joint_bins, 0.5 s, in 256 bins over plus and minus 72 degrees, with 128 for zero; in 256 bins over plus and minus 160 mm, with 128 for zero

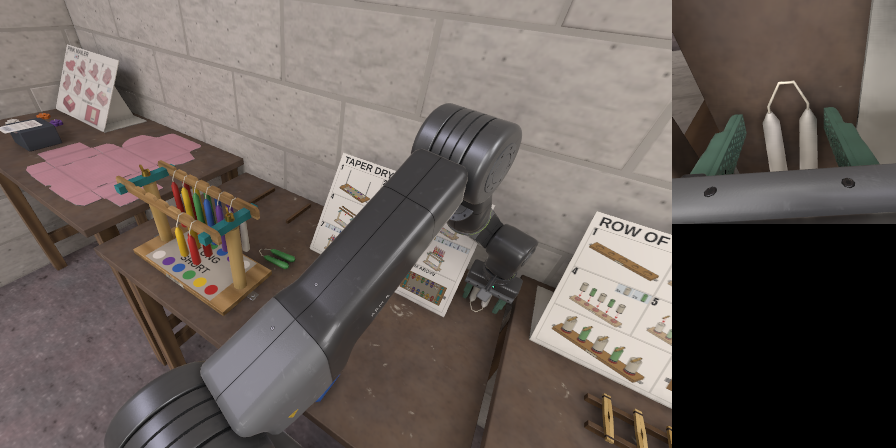R joints 14 68 58 4 42 166, 713 -222 18, 21 -1 -98, 5 100 0, 67. Torso joints 448. Base. Camera 34 -148 649, 69 39 -61, 54 -84 8

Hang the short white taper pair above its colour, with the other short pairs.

128 129 128 128 128 128 103 128 128 128 128
